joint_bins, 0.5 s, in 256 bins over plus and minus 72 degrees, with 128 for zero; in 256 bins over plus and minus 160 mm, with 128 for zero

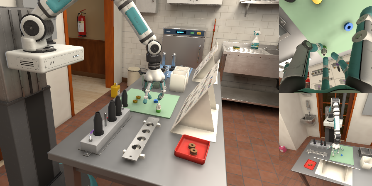R joints -20 43 100 -5 31 14, 599 184 943, 11 -1 -99, 98 17 10, 36, tips 0 -26 147, 111 -36 131, 15 21 146, -15 21 147, -113 -36 129. Torso joints 798. Base. Camera 837 -796 1348, -29 89 -36, 94 33 4

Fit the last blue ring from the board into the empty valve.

114 139 116 129 133 156 58 128 128 128 128 128 128 128 128 128 128 128 128 128 128 128 128 128 128 128
